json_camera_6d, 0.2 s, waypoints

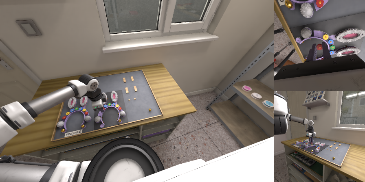R -214 110 604, 0 65 76, -28 -73 63, 20. Base. Camera 596, 0 -66 -75
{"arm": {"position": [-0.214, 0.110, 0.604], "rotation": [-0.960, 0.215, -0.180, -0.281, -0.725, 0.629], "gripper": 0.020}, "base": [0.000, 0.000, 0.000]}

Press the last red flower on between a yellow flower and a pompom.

{"arm": {"position": [-0.244, 0.120, 0.607], "rotation": [-0.957, 0.217, -0.192, -0.290, -0.719, 0.632], "gripper": 0.000}, "base": [0.000, 0.000, 0.000]}
